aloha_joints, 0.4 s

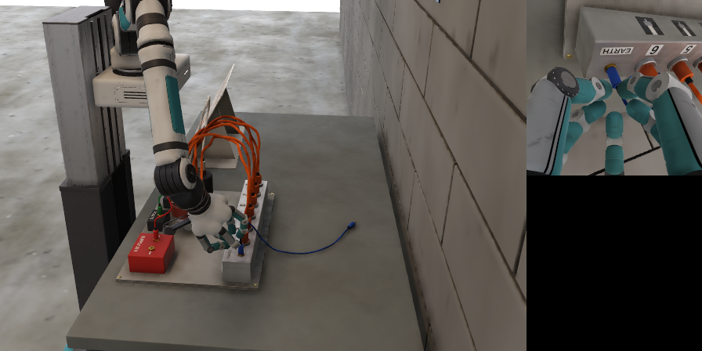R joints 67 61 84 38 58 -144, 384 -432 120, 37 44 -82, 53 62 58, 23, tips 0 -17 144, 16 -4 146, 12 17 144, -12 17 143, -17 -4 145. Torso joints 867. Base. Camera 569 -1590 832, -8 90 -42, 100 10 0
[1.170, 1.070, 1.475, 0.655, 1.010, -2.508, 0.15, 0.000, -0.017, 0.144, 0.016, -0.004, 0.146, 0.012, 0.017, 0.144, -0.012, 0.017, 0.143, -0.017, -0.004, 0.145, 0.867, 0.000, 0.000, 0.000]

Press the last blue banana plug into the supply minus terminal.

[1.179, 1.056, 1.468, 0.638, 1.034, -2.504, 0.18, 0.000, -0.022, 0.146, 0.022, -0.007, 0.147, 0.013, 0.018, 0.146, -0.014, 0.019, 0.146, -0.022, -0.007, 0.146, 0.867, 0.000, 0.000, 0.000]
